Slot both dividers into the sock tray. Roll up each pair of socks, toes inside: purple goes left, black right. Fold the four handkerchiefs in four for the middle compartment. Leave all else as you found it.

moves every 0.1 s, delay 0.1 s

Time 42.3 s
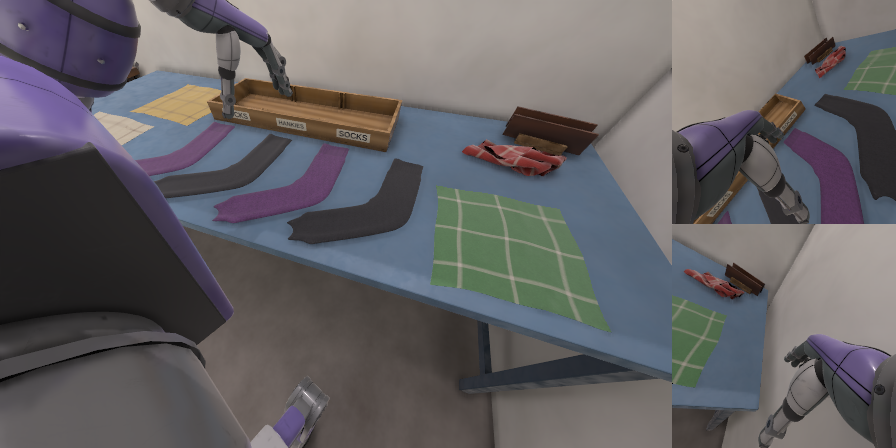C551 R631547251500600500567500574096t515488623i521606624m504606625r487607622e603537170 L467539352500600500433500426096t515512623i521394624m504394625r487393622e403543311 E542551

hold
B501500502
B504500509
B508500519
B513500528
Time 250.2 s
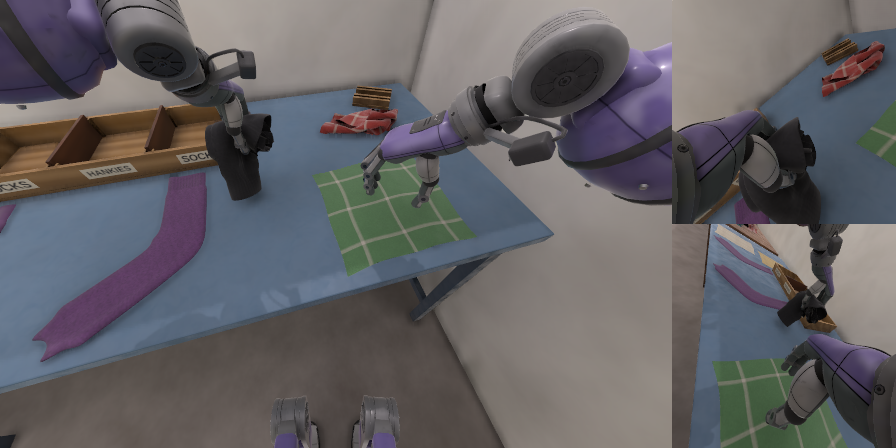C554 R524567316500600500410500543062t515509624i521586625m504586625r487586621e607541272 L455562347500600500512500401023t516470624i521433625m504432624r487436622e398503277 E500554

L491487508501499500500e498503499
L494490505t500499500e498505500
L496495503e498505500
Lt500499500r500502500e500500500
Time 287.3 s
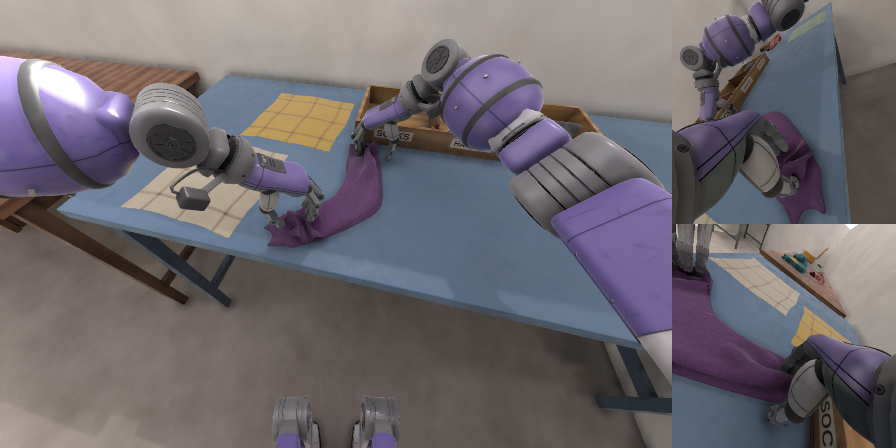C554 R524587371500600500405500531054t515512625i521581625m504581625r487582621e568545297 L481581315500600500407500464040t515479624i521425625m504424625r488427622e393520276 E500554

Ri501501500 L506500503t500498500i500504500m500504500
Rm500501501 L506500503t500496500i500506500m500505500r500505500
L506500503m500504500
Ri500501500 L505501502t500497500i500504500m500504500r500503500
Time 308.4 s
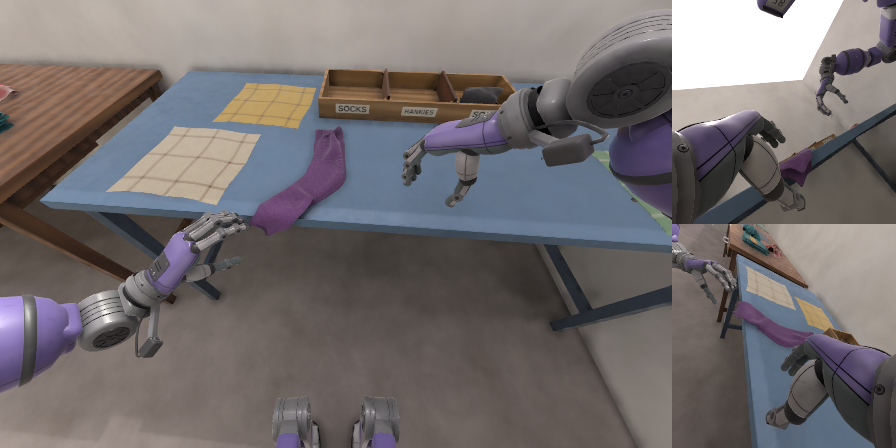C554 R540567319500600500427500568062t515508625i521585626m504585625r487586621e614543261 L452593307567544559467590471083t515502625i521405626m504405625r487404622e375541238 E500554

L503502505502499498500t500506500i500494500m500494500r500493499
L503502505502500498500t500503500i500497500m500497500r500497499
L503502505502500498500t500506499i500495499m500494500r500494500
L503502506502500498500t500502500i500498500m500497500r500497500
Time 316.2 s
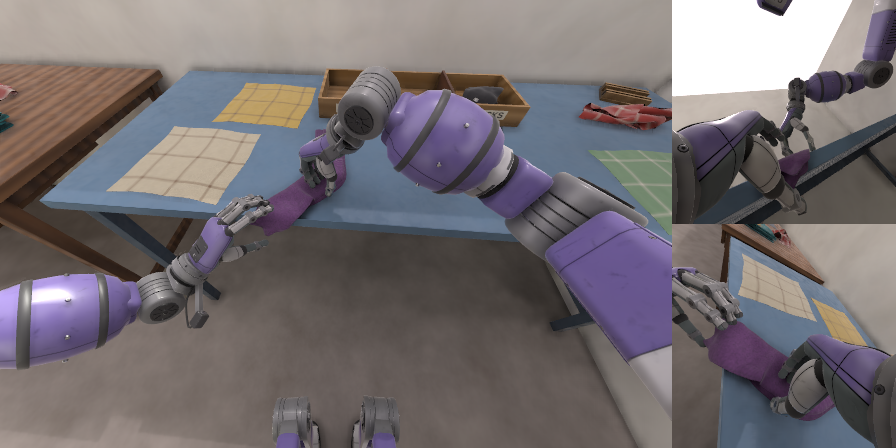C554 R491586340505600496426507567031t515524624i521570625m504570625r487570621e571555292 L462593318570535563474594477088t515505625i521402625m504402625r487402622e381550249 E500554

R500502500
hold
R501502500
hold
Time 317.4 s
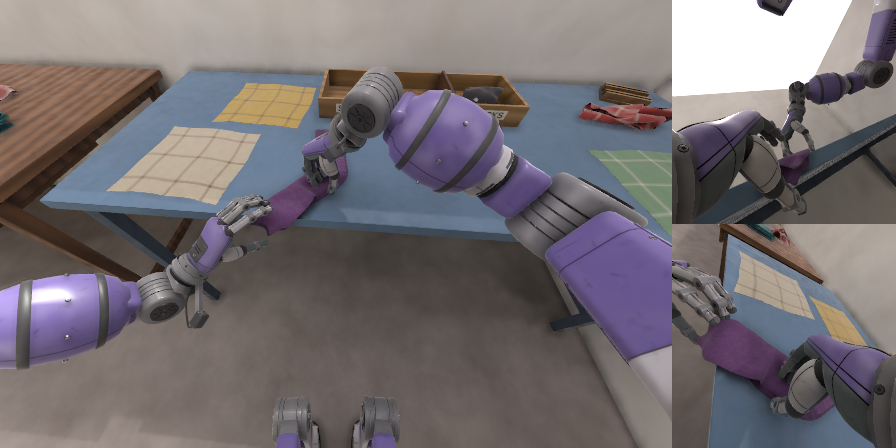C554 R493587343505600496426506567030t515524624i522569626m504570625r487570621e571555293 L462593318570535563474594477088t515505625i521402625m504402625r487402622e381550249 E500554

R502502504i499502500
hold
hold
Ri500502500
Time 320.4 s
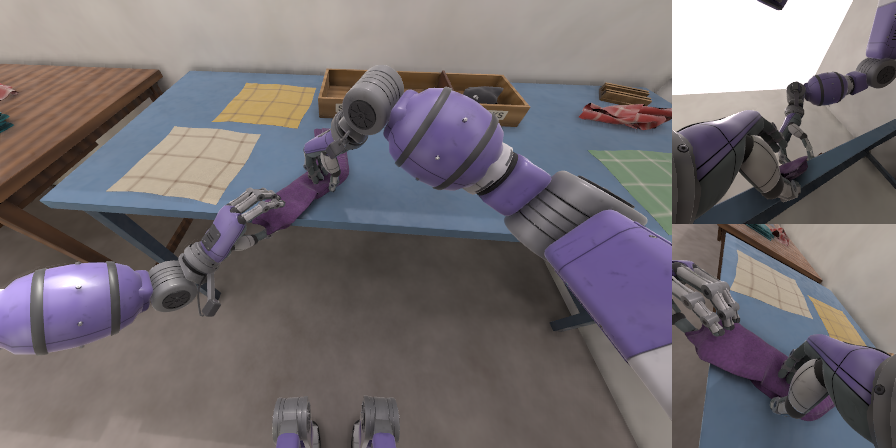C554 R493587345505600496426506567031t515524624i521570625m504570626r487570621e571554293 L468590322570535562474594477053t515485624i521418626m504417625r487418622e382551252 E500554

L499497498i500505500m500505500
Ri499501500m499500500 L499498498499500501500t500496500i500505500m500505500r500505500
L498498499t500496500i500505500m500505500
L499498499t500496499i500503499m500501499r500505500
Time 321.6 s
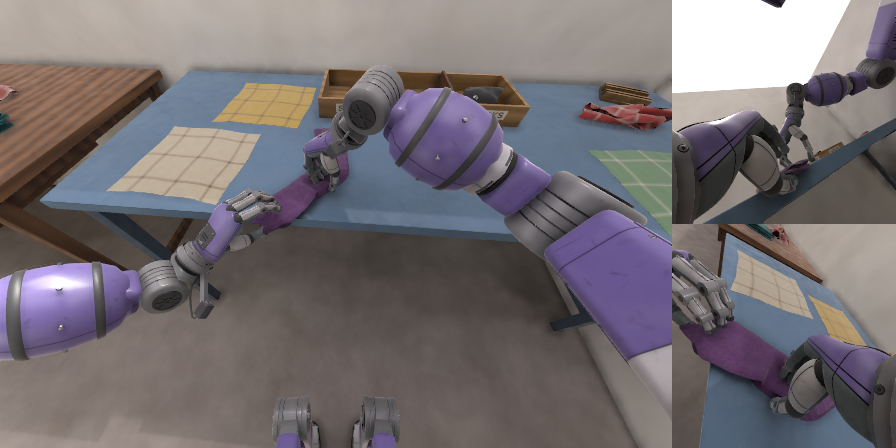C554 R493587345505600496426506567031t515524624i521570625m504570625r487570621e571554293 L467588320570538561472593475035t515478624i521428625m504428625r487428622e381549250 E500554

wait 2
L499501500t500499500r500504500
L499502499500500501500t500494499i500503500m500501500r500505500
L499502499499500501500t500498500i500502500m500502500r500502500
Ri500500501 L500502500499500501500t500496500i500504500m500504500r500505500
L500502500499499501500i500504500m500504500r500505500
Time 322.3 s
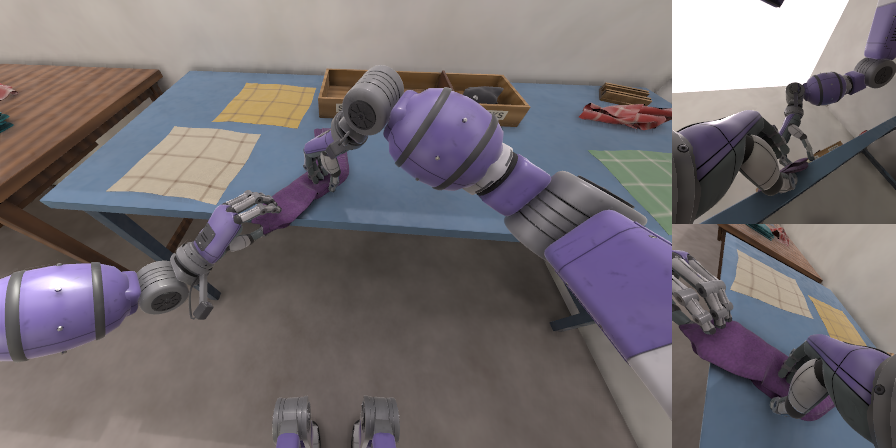C554 R493587345505600496426506567031t515524624i521570625m504570625r487570621e571554293 L467588320569539561471592474030t515475624i521430625m504429625r487432622e381549249 E500554

L499502500499499501500t500495500i500504500m500506500r500505500
L499502499499500501500t500497500i500504500r500505500
Rm499500501 L499502499499500501500t500495500i500504500m500504500r500505500
L500502499499500502500t500497500i500504500m500504500r500505500
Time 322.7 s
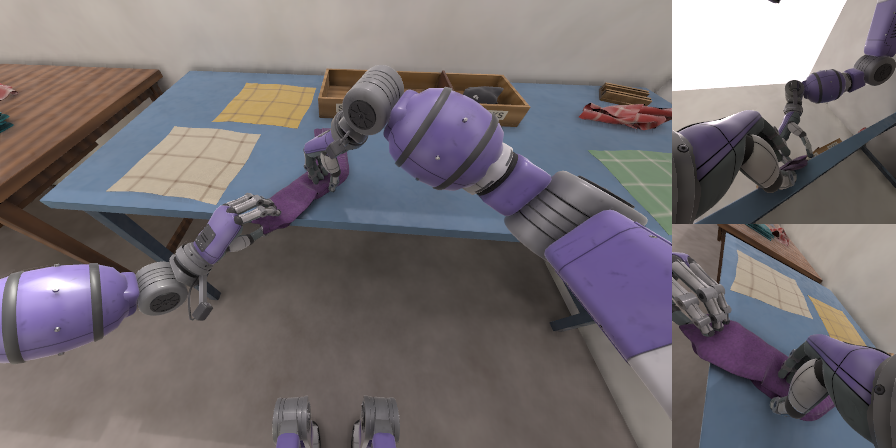C554 R493587345505600496426506567031t515524624i521570626m504570625r487570621e571554293 L467589320568540561470591473021t515471624i521435625m504435625r487437622e380549249 E500554

L500502500t500497500i500505500m500504500r500505500
Ri499501500 L499502500499500501500t500497500i500505500m500504500r500505500
Lt500497500i500505500m500504500r500506500
Rm500501500 L500501500499500501500t500496500i500505500m500505500r500506500
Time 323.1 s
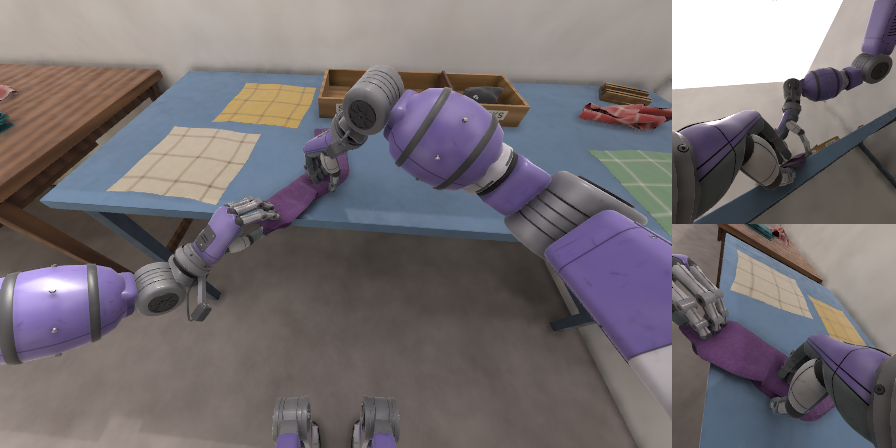C554 R493587345505600496426506567030t515524624i521570626m503570626r487570621e571554293 L467590320567543560468590472012t515467624i521441625m504440625r487444622e380548249 E500554

Ri500501500 Lt500496500i500505500m500505500r500506500
Rm501501500 L500500500t499496500i500505500m500505500r500506499
Lt499496500i500506500m500505500
Lt500495500i500506499m500506500r501503499
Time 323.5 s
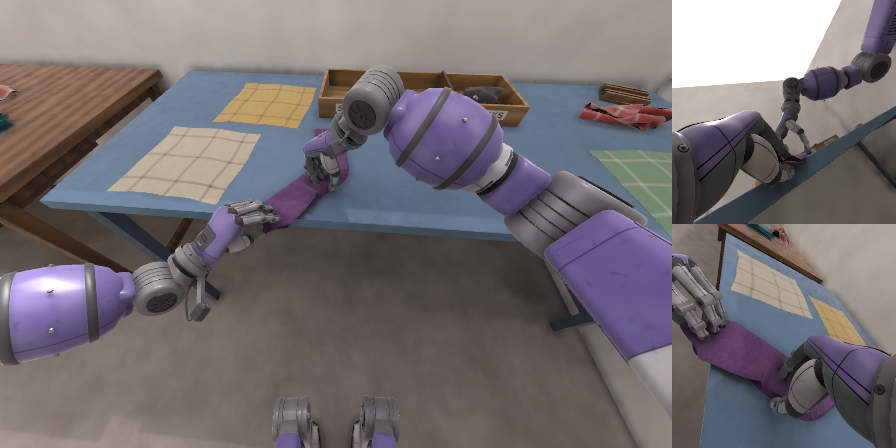C554 R493587345505600496426506567031t515524624i521570625m504570625r487570621e571554293 L467590319567544560467590471003t515463624i521446626m504446626r486449623e380548248 E500554

Ri501501500 Lt500494500i500507498m500506499r501503499
Lt500495500i500505499
Lt501490497i499507498r501504498
Lt501484494i499511496m500507497r501504498
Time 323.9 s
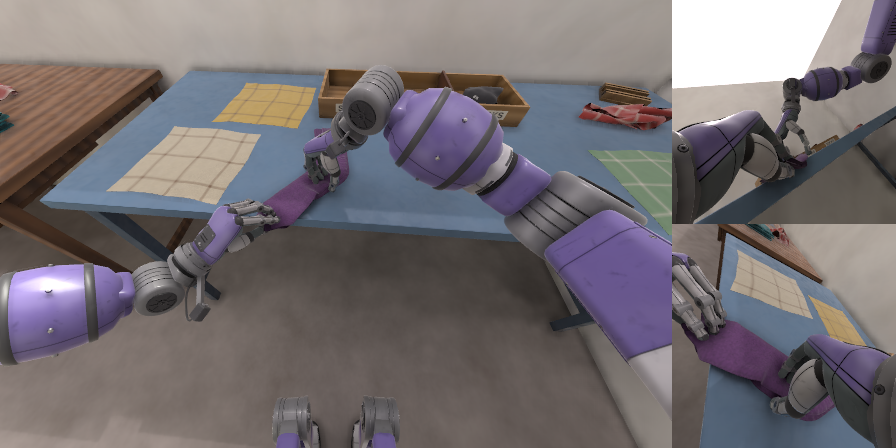C554 R493587345505600496426506567031t515524624i521570625m504570625r487570621e571554293 L467590319567543560467590471001t515463626i521448626m504447627r487450623e380548248 E500554

Lt502478491i498514494m500509495r501505498
Lt502478492m500508496r501504498
Lm501508496
Rm499500500 Li499515494
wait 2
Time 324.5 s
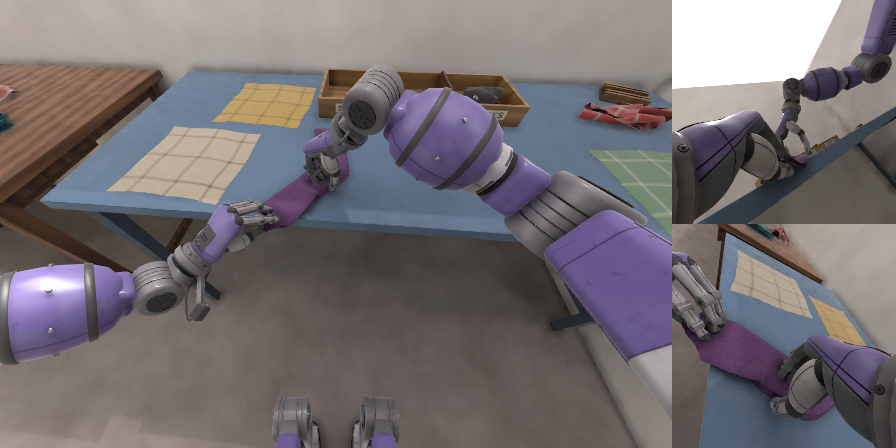C554 R493587345505600496426506567031t515524624i521570625m504570625r487570621e571554293 L467590320567543560467590472000t515462625i521447626m504448626r487451622e380548248 E500554

Ri499500500
R501500500t500497500i499503500m500503501r500503500
R503492498t500496500i500505500m500505501r500504500
R506483496t500497500i500504500m500504500r500502500
R514475494502501502500t500493500i500507500m500507500r500506500
R522471491503501503500t500498500i500501500m500501499r500502500
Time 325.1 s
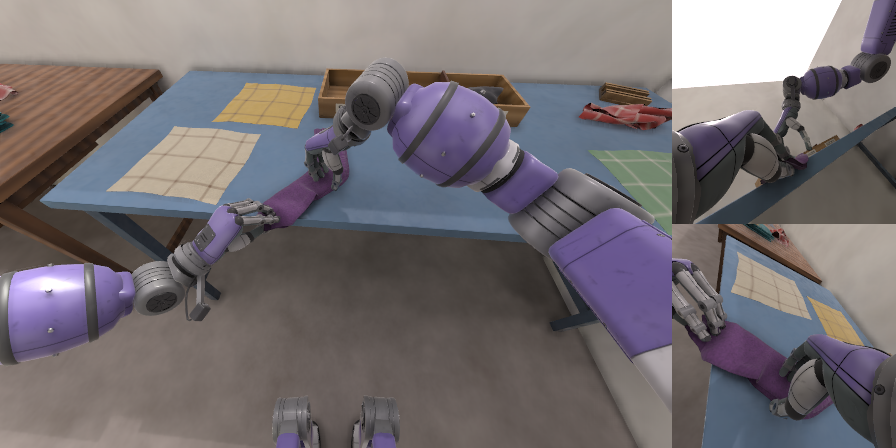C554 R495582343504600496426506567039t515521624i521575625m504575626r487574622e575552292 L467590319567543560467590472000t515462625i522447626m504448626r487451622e380548248 E500554

R528475487502500503500t500493500i500505500m500505500r500507500
R531479485501500502500t500498500i500501500m501501500r500502500
R533484483t500493500i500507500m500507500r500507500
R534489481500501500500t500498500i500501500m500502500r500501500
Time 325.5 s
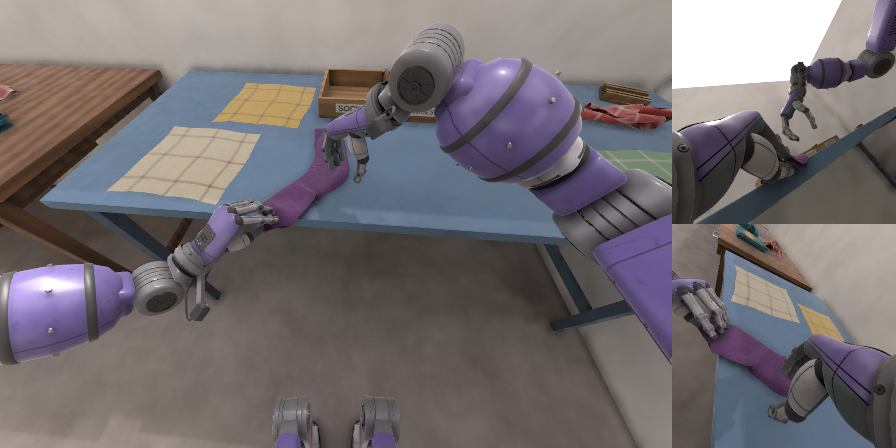C554 R508572338500600500427500568049t515515625i521579625m504579626r487579622e588550286 L467590320567543560467590472000t515462625i522447626m504448626r487451622e380548248 E500554

R535492480t500494500i500506500m500506500r500506500
R535493480e532491476
R535494481499501500500
R535496481i500501500
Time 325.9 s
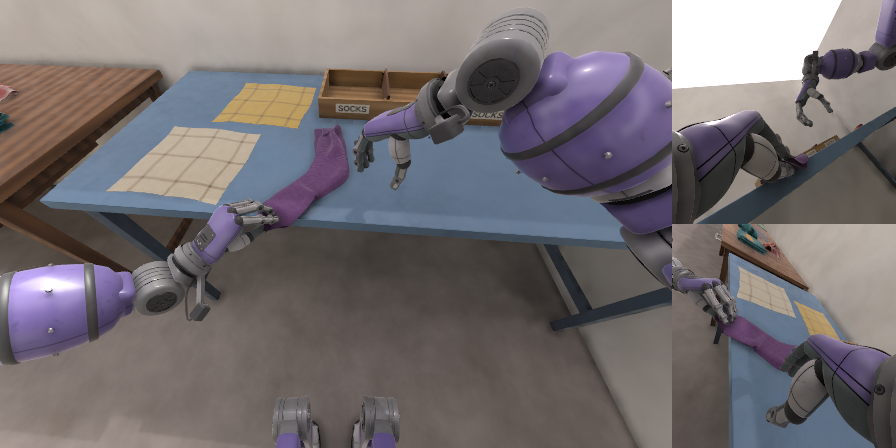C554 R523568329500600500427500569061t515509625i521585625m504585626r487585622e602547275 L467590320567543560467590472000t515462625i522447626m504448626r487451622e380548248 E500554

R535497480499501500500
R535497480500501500500
R533498481
R529499483
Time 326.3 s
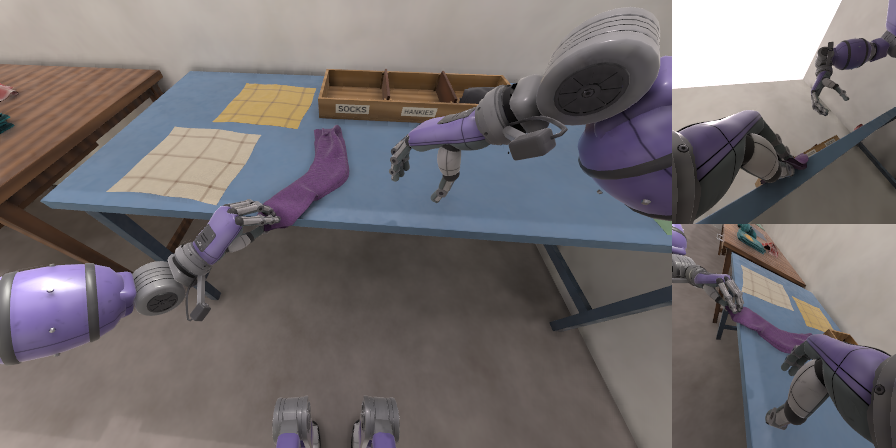C554 R538567320500600500428500570062t515508625i521586625m504586626r487586622e614543260 L467590320567543560467590472000t515462625i522448626m504448626r487451622e380548249 E500554

R522500486
R515500491
R508500496
hold
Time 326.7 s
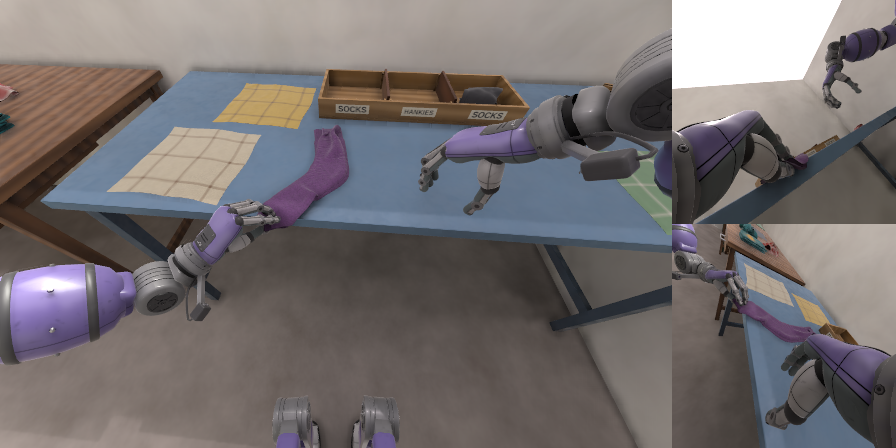C554 R547567315500600500428500570062t515508625i521586625m504586626r487586622e619540252 L467590320567543560467590472000t515462625i522448626m504448626r487451622e380548249 E500554

hold
hold
R500500500
hold
Le500504497
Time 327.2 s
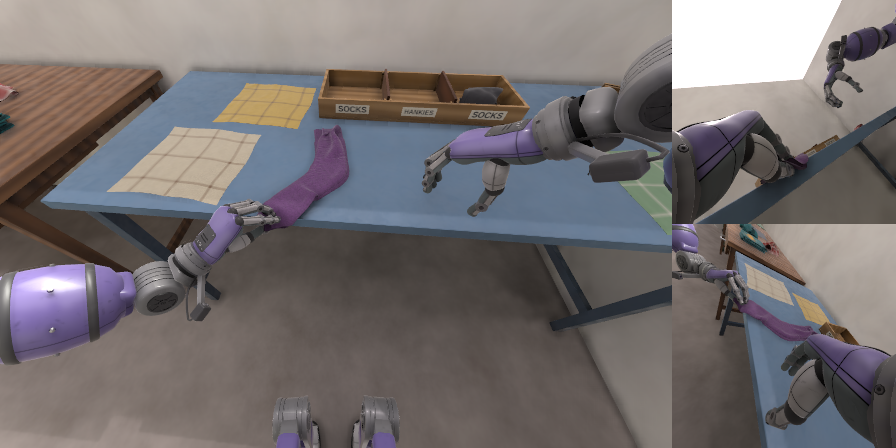C554 R547567314500600500428500570062t515508625i521586625m504586626r487586622e619539252 L467590320567543560467590472000t515462625i522448626m504448626r487451622e380548248 E500554

Le500508492
Le500510489
Le501512488
Le501512488
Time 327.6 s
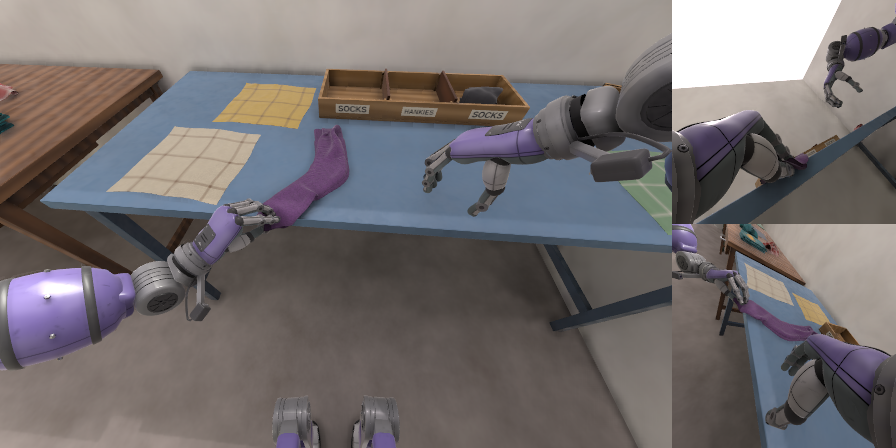C554 R547567314500600500428500570062t515508625i521586625m504586626r487586622e619539252 L467590320567543560467590472000t515462625i522448626m504448626r487451622e380552244 E500554

Le502512488
Le503513488
Le503513487
Le504514487
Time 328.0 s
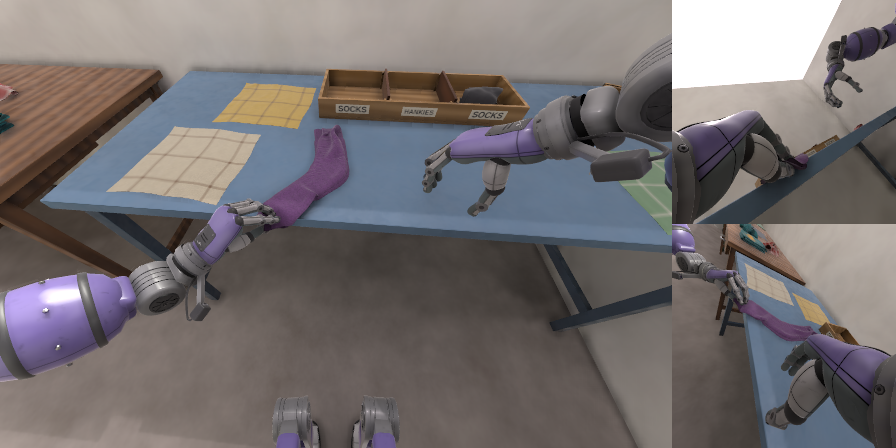C554 R547567314500600500428500570062t515508625i521586625m504586626r487586622e619539252 L467590320567543560467590472000t515462625i522448626m504448626r487451622e381557239 E500554

Le505515487
Le505514487
Le506515487
Le507516486
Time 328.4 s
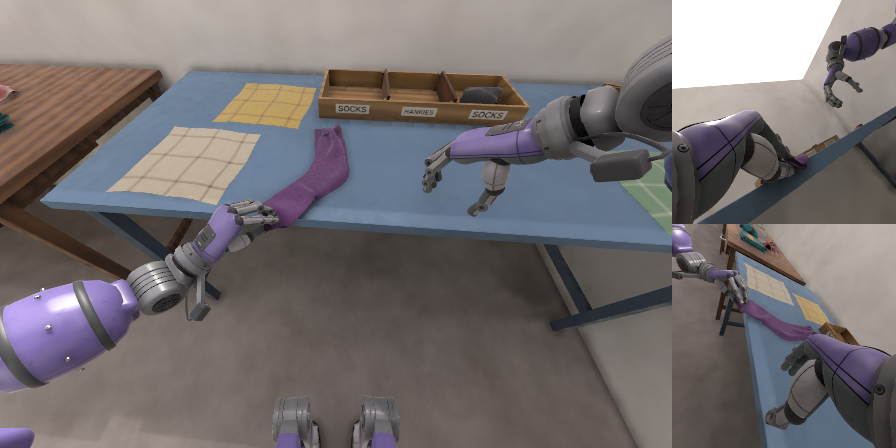C554 R547567314500600500428500570062t515508625i521586625m504586626r487586622e619539252 L467590320567543560467590472000t515462625i522448626m504448626r487451622e383562233 E500554

Le508516486
Le509516487
Le509515488
L500502500e508512489
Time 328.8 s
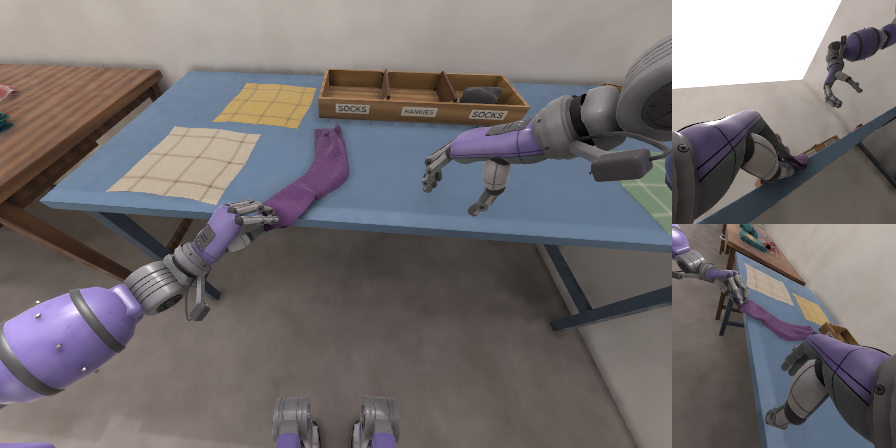C554 R547566314500600500428500570062t515508625i521586625m504586626r487586622e619539252 L467590320567543560467590472000t515462625i522448626m504448626r487451622e386569228 E500554

L500498501496499503500e501501494
L501494502493498506500
L502489502491498509500
L503486503489498510500
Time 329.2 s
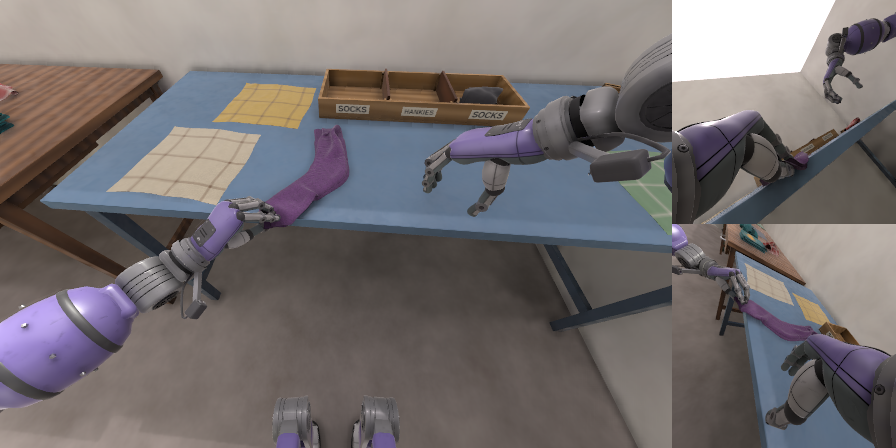C554 R547567314500600500428500570062t515508625i521586625m504586626r487586622e619539252 L467588320562554557461584463000t515462625i522448626m504449626r488454621e384566227 E500554

L504486504489499511500
L505488504489500511500
L506489504489500511500
L505491505489500511500
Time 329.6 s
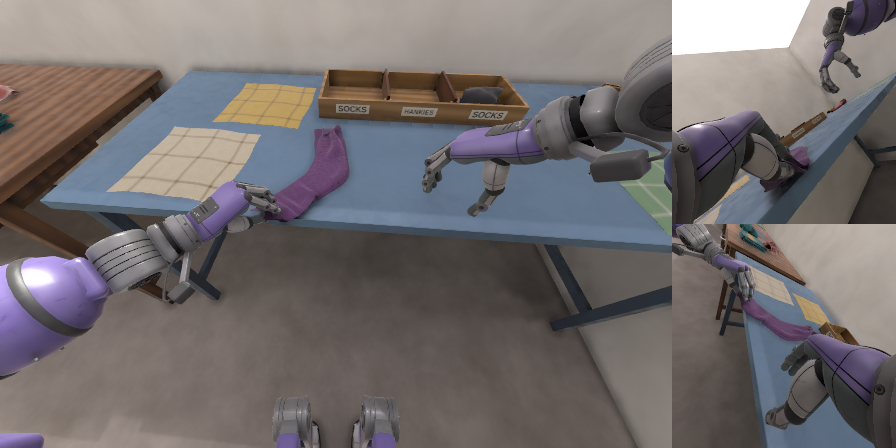C554 R547567314500600500428500570062t515508625i521586625m504586626r487586622e619539252 L469583321551572547448569450000t515462625i522448626m504449626r488454620e379554236 E500554

L504491506490500511500
L504492506490500511500
L505493506490500511500
L506493506489500511500
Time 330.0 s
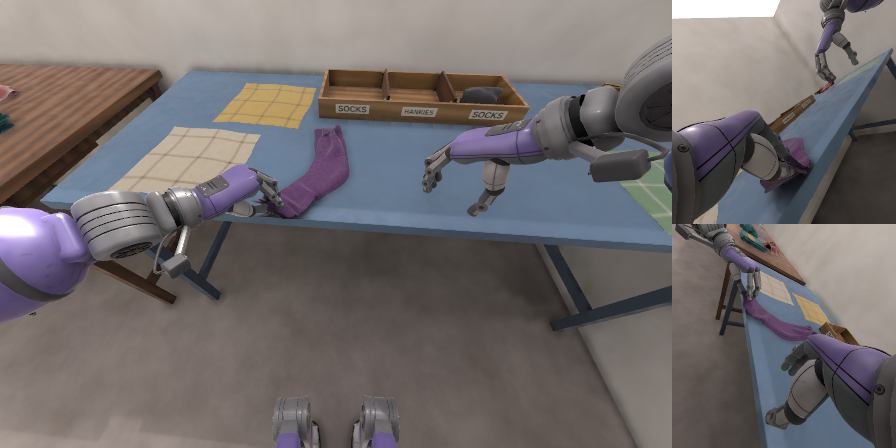C554 R547567314500600500428500570062t515508625i521586625m504586626r487586622e619539252 L470581324537586535438551440000t515462625i522448626m504449626r488454620e378543248 E500554

L507494506489500512500
L507495506489501512500
L507496506489501511500
L507496507489500511500
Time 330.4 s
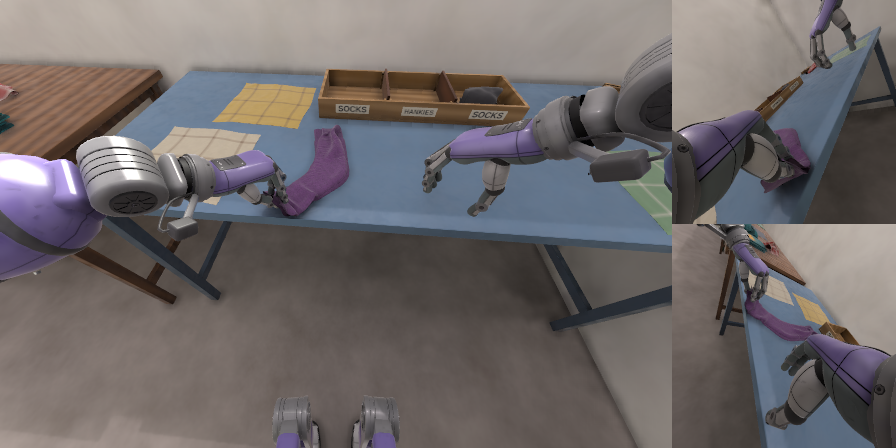C554 R547567314500600500428500570062t515508625i521586625m504586626r487586622e619539252 L472579325521596519431529434000t515463625i522448626m504449626r488454620e383542259 E500554

L507497507489500512500
L507498507489500512500
L508499507489500511500
L507500507489500511500
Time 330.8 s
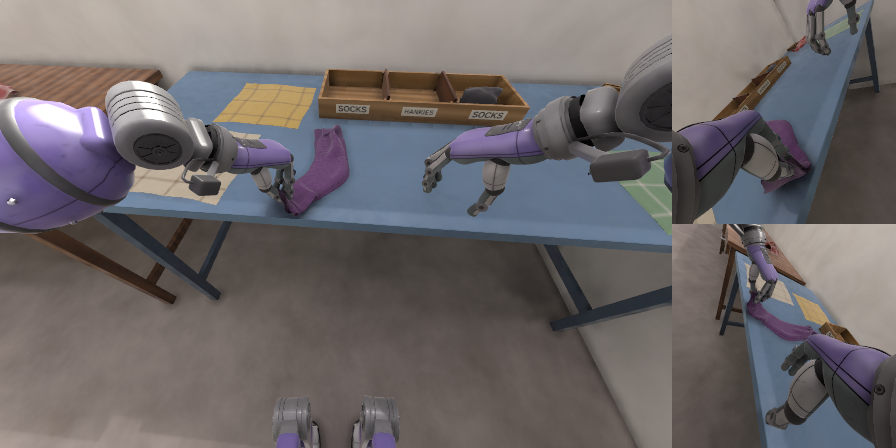C554 R547567314500600500428500570062t515508625i521586625m504586626r487586622e619539252 L475578327506600505428508431000t515463625i522448626m504449626r488454620e389541269 E500554

L508500508489500512500
L508501508490500512500
L509502508489500512500
L508503508489500511500
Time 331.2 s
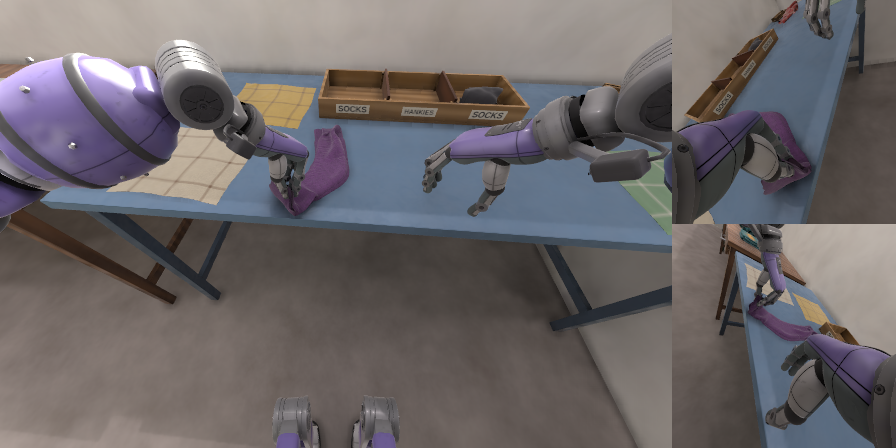C554 R547567314500600500428500570062t515508625i521586625m504586626r487586622e619539252 L478579330486598486429480432000t515463625i522448626m504449626r488454620e403538285 E500554

L508503508490500511500
L508504508490500512500
L508505508489500512500
L508506508489500512500
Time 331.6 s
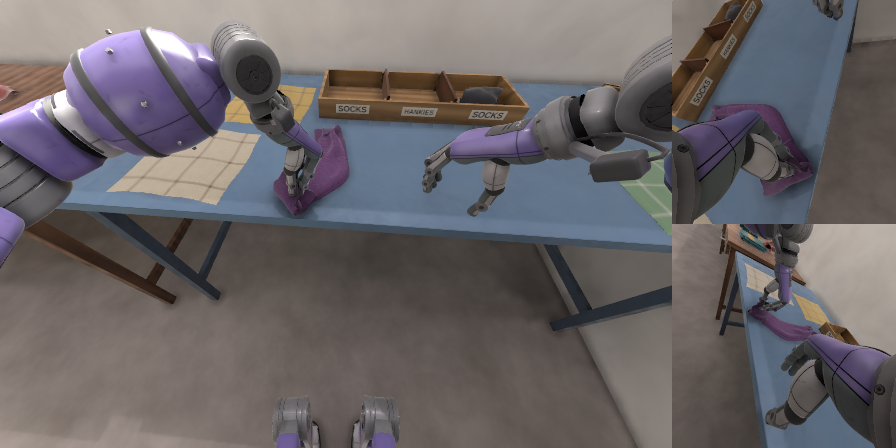C554 R547567314500600500428500570062t515508625i521586625m504586626r487586622e619539252 L480580333472592472434460437000t515463625i522448626m504449626r488454620e412536292 E500554

L509507508490500511500
L509509507490500511500
L508510507490501511500
L506509506491501509500
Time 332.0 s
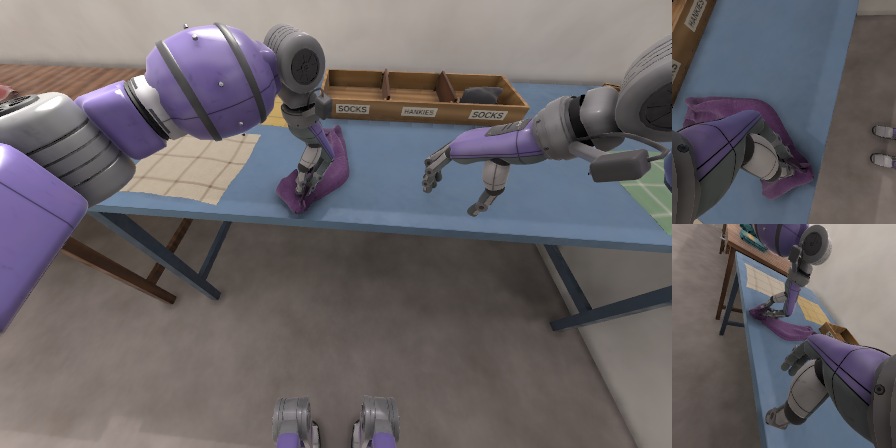C554 R547567314500600500428500570062t515508625i521586625m504586626r487586622e619539252 L484584336455578456443437447000t515463625i522448626m504449626r488454620e432534300 E500554

L505507505493500507500
L503506503496500505500
L502503501498500503500
hold
